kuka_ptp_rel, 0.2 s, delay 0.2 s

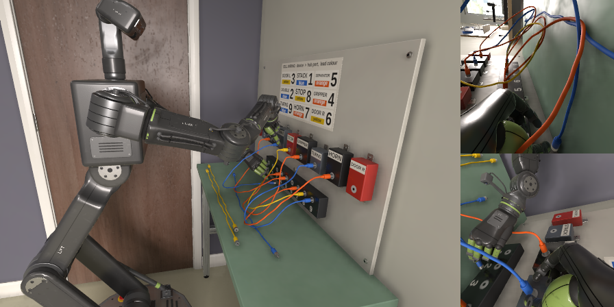R joints 73 2 -57 64 62 -61 -52, 629 103 235, 55 2 -84, -3 100 0, 11, tips 15 28 124, 16 65 125, 6 43 74, -10 41 66, -21 39 59. L joints 51 41 -67 69 122 -33 -126, 620 171 43, 72 -18 -67, 16 98 -10, 11, tips 15 -28 125, 15 -65 125, 6 -44 75, -10 -40 66, -21 -39 60. Torso joints 446. Base. Camera 175 -890 497, 23 93 -29, 97 -24 2

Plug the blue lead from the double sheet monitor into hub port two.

L: PTP_REL {A1 -0.50, A2 -2.16, A3 1.18, A4 -3.67, A5 0.53, A6 -1.18, A7 -2.57}
L: GRIP(11.3)
